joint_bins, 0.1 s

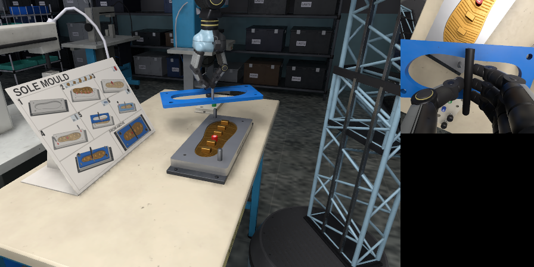R joints 16 67 -6 122 -32 -11 16, 474 -176 183, 0 0 -100, 100 -5 0, 8, tips 0 -16 175, 30 16 178, 0 15 178, -30 15 178. Torso joints 977. Camera 773 834 454, -23 -88 -42, -97 26 0

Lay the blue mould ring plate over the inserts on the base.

118 128 129 130 136 126 99 0 128 128 128 128 128 128 128 128 128 128 128 128 128
